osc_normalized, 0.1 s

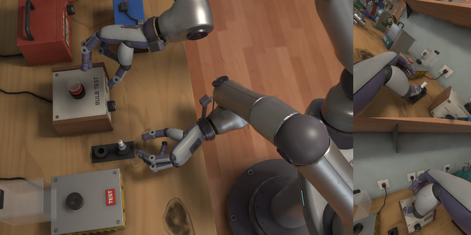R 694 -95 266, 45 51 -73, 85 -48 19, 52, tips 16 17 137, 26 86 138, 6 85 138, -11 31 88. L 596 9 79, 96 -9 -27, -12 -99 -9, 32, tips 17 -27 137, 25 -76 138, 5 -76 138, -11 -30 89. Camera 488 310 988, 3 -39 -92, -100 -7 -1

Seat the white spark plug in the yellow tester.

[-0.051, 0.042, 0.048, 0.004, -0.015, 0.043, 0.02, 0.000, 0.000, 0.000, 0.000, 0.000, 0.000, 0.000, 0.000, 0.000, 0.000, 0.000, 0.000, 0.006, -0.003, 0.001, 0.000, 0.000, 0.000, 0.41, 0.000, 0.000, 0.000, 0.000, 0.000, 0.000, 0.000, 0.000, 0.000, 0.000, 0.000, 0.000]
